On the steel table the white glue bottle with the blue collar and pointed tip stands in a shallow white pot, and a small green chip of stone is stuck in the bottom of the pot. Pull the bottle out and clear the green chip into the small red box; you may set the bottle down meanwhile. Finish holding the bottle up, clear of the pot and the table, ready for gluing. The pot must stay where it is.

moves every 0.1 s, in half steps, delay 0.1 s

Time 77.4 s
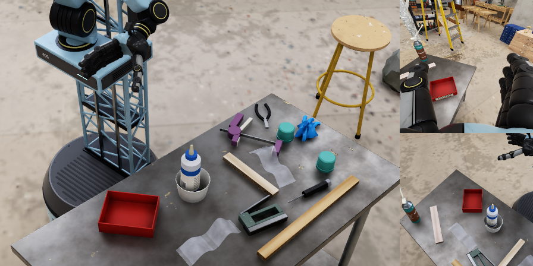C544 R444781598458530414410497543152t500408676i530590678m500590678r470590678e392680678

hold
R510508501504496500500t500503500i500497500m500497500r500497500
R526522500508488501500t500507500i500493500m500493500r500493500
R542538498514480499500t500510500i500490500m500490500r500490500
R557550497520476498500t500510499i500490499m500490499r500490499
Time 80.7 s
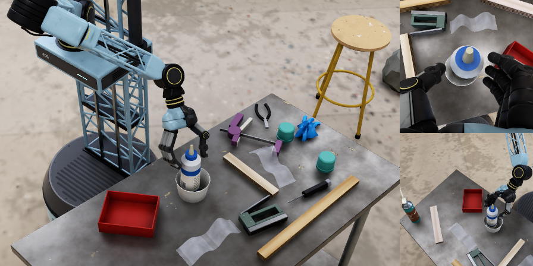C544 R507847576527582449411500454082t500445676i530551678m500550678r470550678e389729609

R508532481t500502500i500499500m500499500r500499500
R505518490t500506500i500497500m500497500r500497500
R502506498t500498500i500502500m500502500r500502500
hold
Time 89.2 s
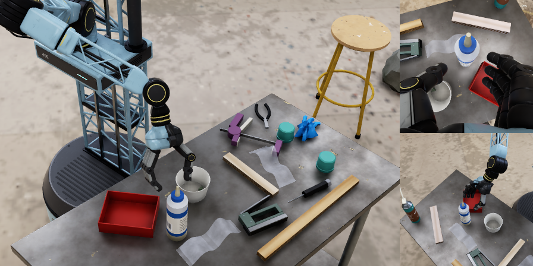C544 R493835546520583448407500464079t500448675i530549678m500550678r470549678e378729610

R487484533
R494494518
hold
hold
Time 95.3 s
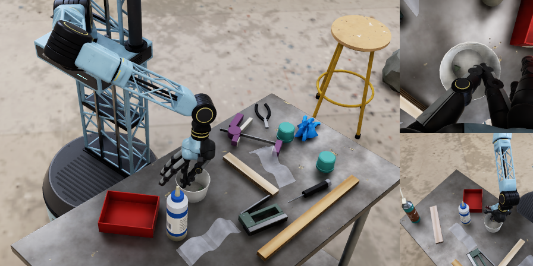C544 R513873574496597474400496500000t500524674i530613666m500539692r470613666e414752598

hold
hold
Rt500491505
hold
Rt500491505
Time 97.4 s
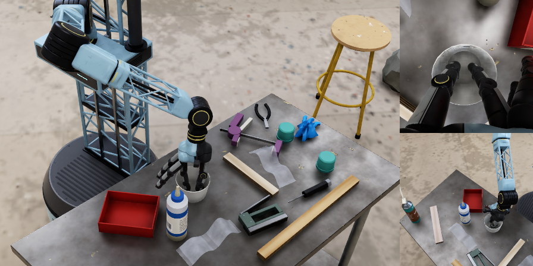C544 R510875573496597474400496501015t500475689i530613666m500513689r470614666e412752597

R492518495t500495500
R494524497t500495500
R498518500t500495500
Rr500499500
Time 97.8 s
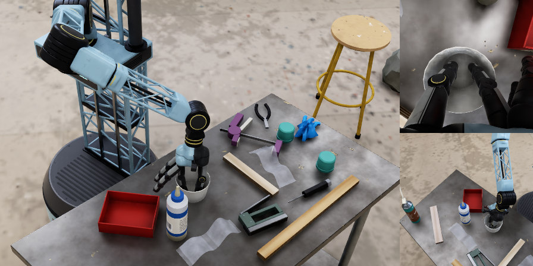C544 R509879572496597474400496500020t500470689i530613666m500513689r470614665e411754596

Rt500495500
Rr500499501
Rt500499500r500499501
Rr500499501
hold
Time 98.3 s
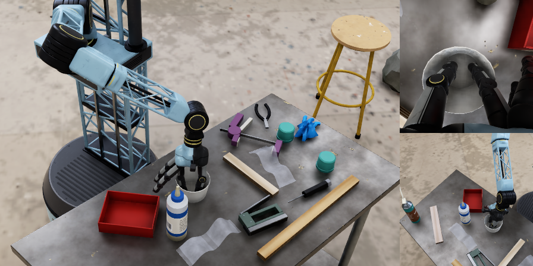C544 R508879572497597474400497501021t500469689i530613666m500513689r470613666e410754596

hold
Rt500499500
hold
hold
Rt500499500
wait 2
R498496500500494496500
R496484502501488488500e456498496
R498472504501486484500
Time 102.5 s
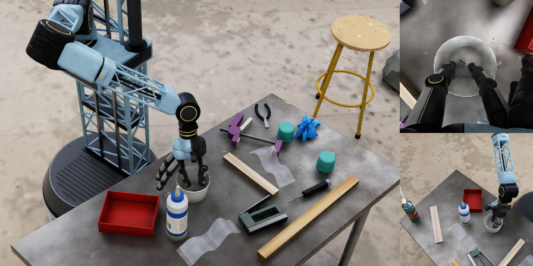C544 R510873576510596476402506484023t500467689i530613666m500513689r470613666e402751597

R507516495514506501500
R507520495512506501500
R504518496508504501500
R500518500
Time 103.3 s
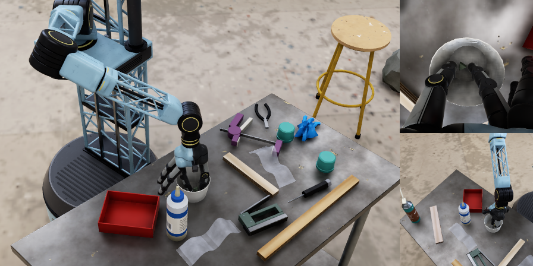C544 R512879576508598483401506488023t500467689i530613666m500513689r470613666e403758594

Rt500499500
Rt500505500
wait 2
Rt500505499
Rt500505499
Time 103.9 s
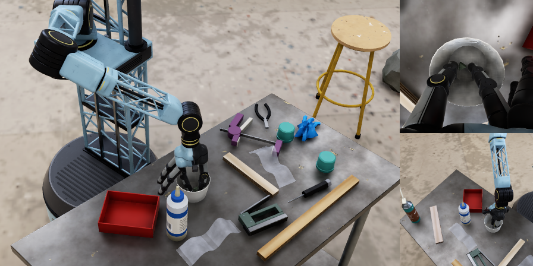C544 R512879576508598483401506488019t500471689i530613666m500513689r470613666e403758594

Rt500505499
Rt500505499
Rt500505499
hold
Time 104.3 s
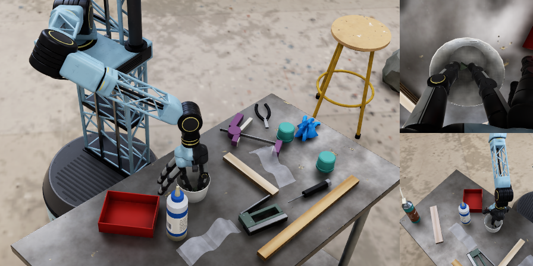C544 R512879576508598483401506488014t500475688i530613666m500513689r470613666e403758594

hold
hold
R498492500
R498480500
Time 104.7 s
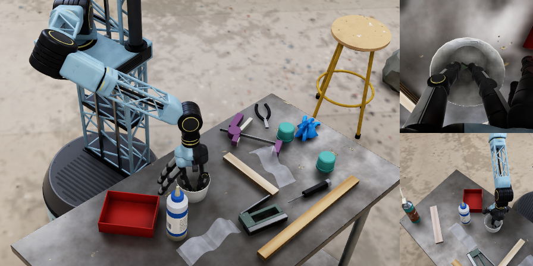C544 R512879576508598483401506488013t500477687i530613666m500513689r470613666e403758594

R500462502t500502500m500498500
R500448502
R500436500
R500432500m500497499
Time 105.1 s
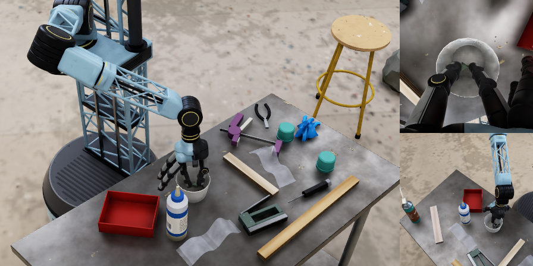C544 R512871576508598483401506488014t500478687i530613666m500515690r470613666e402753596

R500440500
R500460500
R500480500
hold
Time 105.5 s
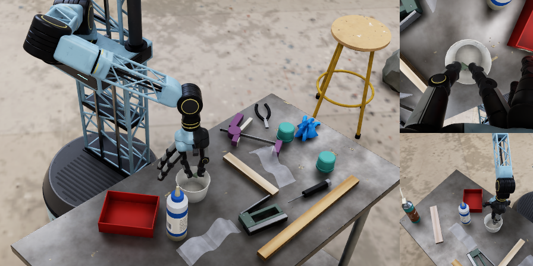C544 R512859576508598483401507488014t500477688i530613666m500514689r470613666e399747598

hold
hold
hold
R479498490498500500500e480500500
R456498480494500499500e462494502
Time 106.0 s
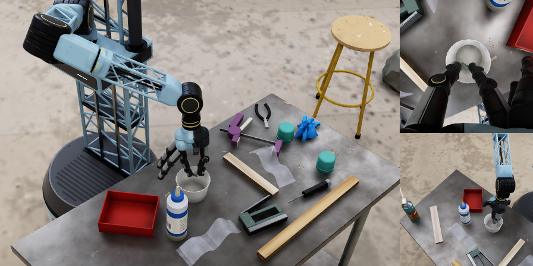C544 R511859576508598483401506488014t500477688i530613666m500514689r470613666e399747598

R431496467492500499500
R415494462490500501500
R406494457488500501500
R402496455486500501500
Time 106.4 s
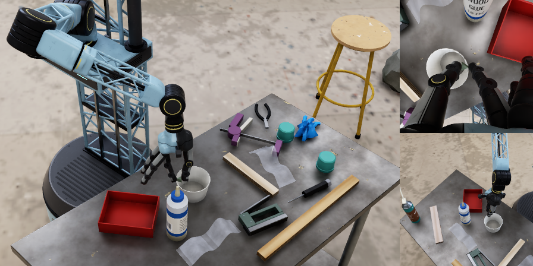C544 R496858568508597477401505488014t500477688i530613666m500514689r470613666e388743600

R402496455488502501500
R402494455488502501500
R402496455488500501500
R404498453488500501500e429486526
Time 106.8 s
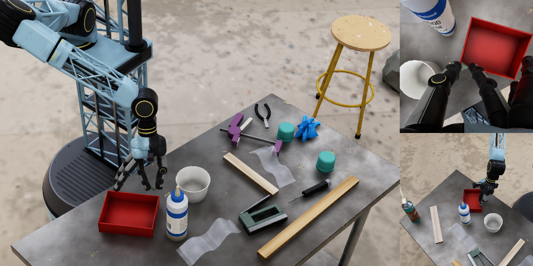C544 R475857557508594467401504488014t500477688i530613666m500514689r470613666e372737606

R408506455488502501500e434496522
R415514460490502501500e444500519
R438520472e461504510
R463520483498500500500
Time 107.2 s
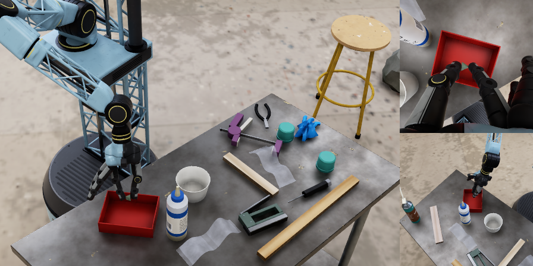C544 R456859548508591460401503488014t500477688i530613666m500514689r470613666e359736610

R485514493
hold
hold
hold
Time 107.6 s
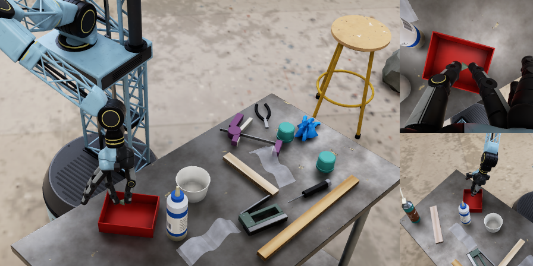C544 R453861546508591460401503488014t500477688i530613666m500514689r470613666e355737611

R500518500
R500536502
R502550502
R502556502
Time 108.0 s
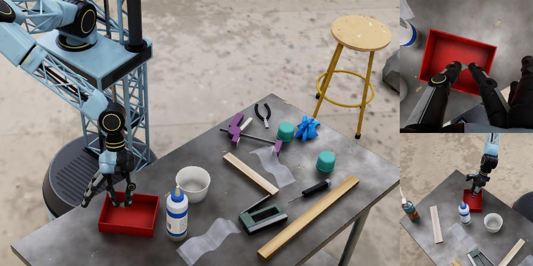C544 R453866546508591460401503488014t500477688i530613666m500514689r470613666e356739609

R502552502
R500542500
R500530502
R500520502
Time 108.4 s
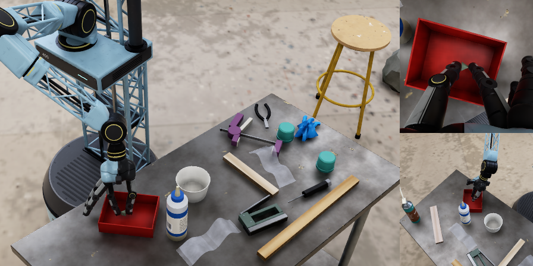C544 R453877547508591460401503488014t500477688i530613666m500514689r470613666e358746605

R500510502
hold
hold
Rt500499500m500502500
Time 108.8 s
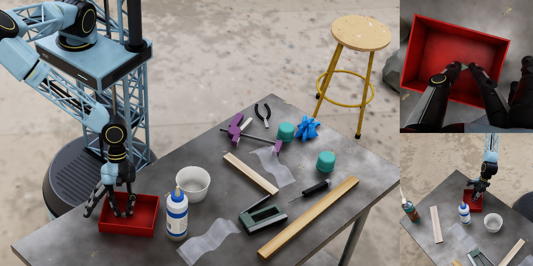C544 R453879547508591460401503488014t500477688i530613666m500514689r470613666e358748604

Rt500496501m500503501
Rm500503501
Rt500496501m500503501
Rt500496500m500503501
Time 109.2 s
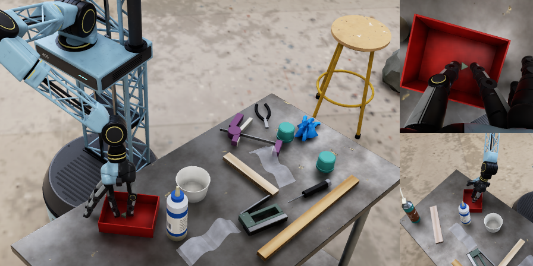C544 R453879547508591460401503488021t500474688i530613666m500518690r470613666e358748604

Rt500496500m500501500
Rt500496500m500501500
Rt500496500m500501500
Rt500496500m500501500
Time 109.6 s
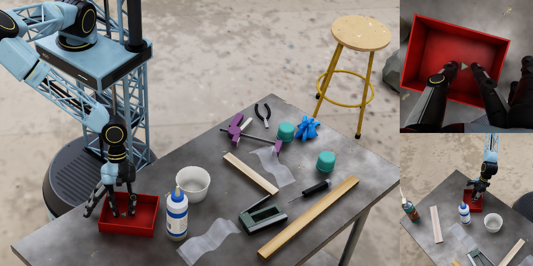C544 R453879547508591460401503488027t500470688i530613666m500520691r470613666e358748604

Rt500496500m500501500
Rt500496500m500501500
Rt500496500
R500496500t500491500m500502500
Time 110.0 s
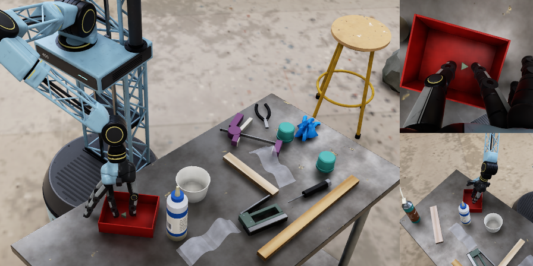C544 R453879547508591460401503488032t500465688i530613666m500521691r470613666e358748604

R500482500t500491500m500502500
R500462500t500491500m500502500e491480513
R498438504t500491500m500502500
R497422506t500491500m500502500
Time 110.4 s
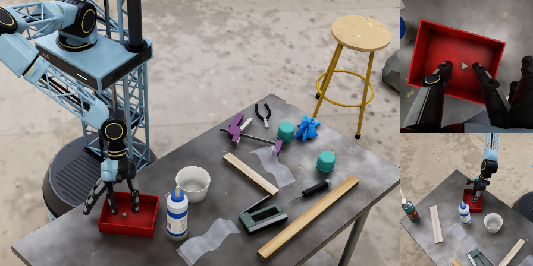C544 R453873547508591460401503488043t500456689i530613666m500523691r470613666e357745605

R497420514t500491499m500502500
R498428522t500491499m500502500
R496446520t500491499m500502500
R497464514t500491499m500502500
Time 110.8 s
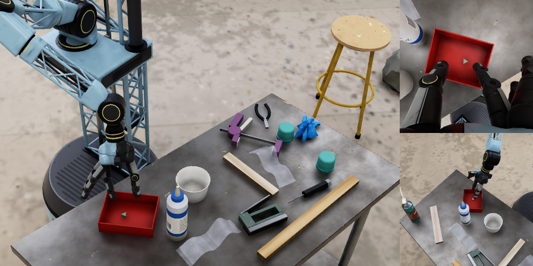C544 R452857550508591460401503488055t500446688i530613666m500525691r470613666e356734613

R499484508t500491499m500502500
Rt500491498m500502500
Rm500502500
R498500500t500496499m500502500
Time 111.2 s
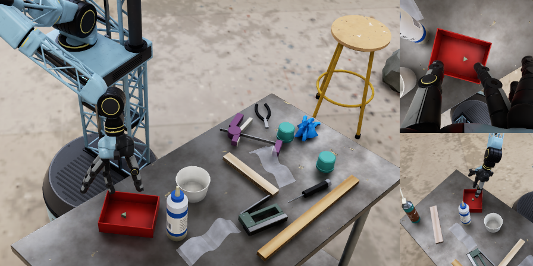C544 R452854552508591460401503488068t500436687i530613666m500527691r470613666e355730616

Rt500494499m500503500
Rt500492498i500497502m500511500r500497502
Rt500486495i500489506m500523499r500490506
Rt500481493i500482510m500549492r500483510
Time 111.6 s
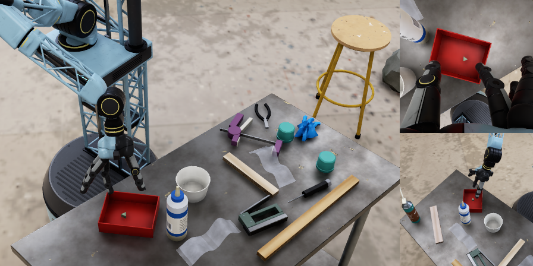C544 R452854552508591460401503488082t500429685i530612667m500534691r470611667e355730616

Rt500480492i500481510m500551489r500482510
Rr500487506
Ri500493503m500520492
Rt500496498m500508496
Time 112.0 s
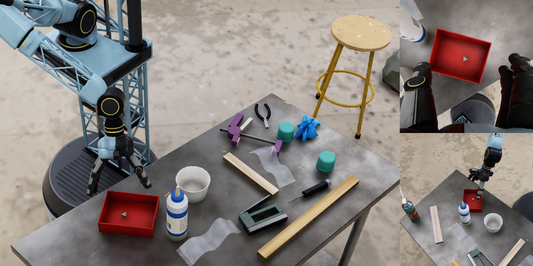C544 R452854552508591460401503488152t500410678i530592678m500585681r470592678e355730616

hold
R504498500t500500499i500498500m500500499r500498500
R518488504498498500500t500504499i500495500m500495500r500495500
R536476505494496499500t500508499i500492500m500492500r500492500e516492499
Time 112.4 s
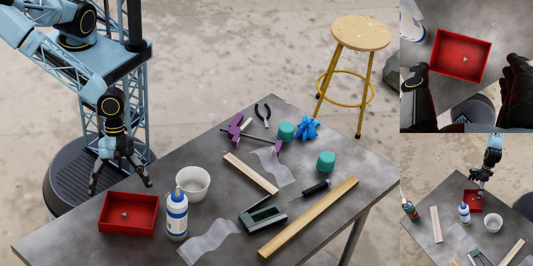C544 R453854552508591460401503488152t500409676i530589678m500589678r470589678e355730616

R559462510490492499500t500510500i500490500m500490500r500490500e528486499
R575452511488490499500t500510500i500490500m500490500r500490500e542480500
R585446510486490499500t500509500i500490500m500490500r500490500e550476501
R588446508486490499500t500507500i500490500m500490500r500490500e554480499
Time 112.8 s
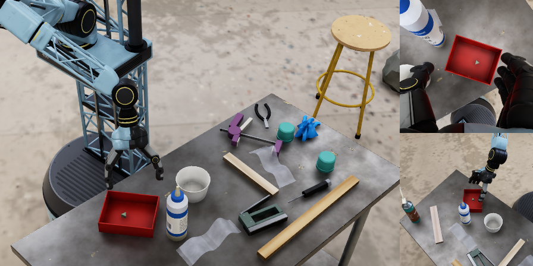C544 R466845554511588454402503482133t500420677i530576679m500577679r470577678e361727616

R588450502486488499500t500506500i500489500m500489500r500489500
R589456494486488499500t500506500i500489500m500489500r500489500
R582466478486490499500t500507499i500496500m500496500r500496500
R572482463488492499500t500508499i500496500m500496500r500496500
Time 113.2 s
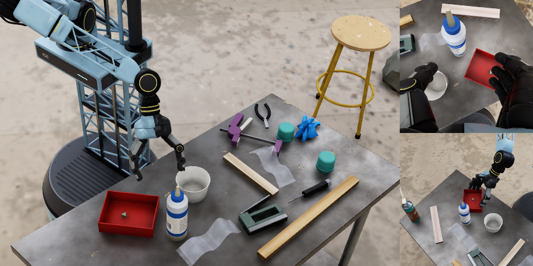C544 R485834553516583446404501473113t500428677i530564678m500564678r470564678e373724615

R546498460490494499500t500508499i500497500m500497500r500497500
R523506468492494497500t500499500i500498500m500498500r500498500
R506504482t500507501i500493500m500493500r500493500
R499502494t500501500i500499500m500499500r500499500
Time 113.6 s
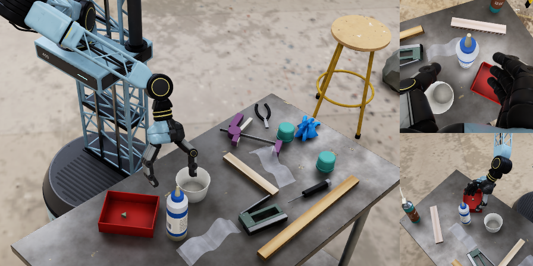C544 R494834545519579442405500469105t500433676i530561678m500561678r470561678e381727611

R500500500498500500500t500504500
Rt500508500i500498500m500497500r500497500
Rt500501500i500501500m500501500r500501500
R498502498i500499500m500499500r500499500
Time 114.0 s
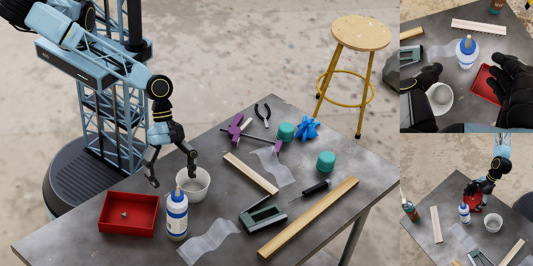C544 R495834545519579442405500469096t500439676i530558678m500558678r470558678e381727611

R503516488t500501500i500497500m500497500r500497500e501520486
R506534474t500506500i500496500r500496500
R509548465t500505500i500496500m500496500r500495500
R512552461i500496500m500496500r500495500
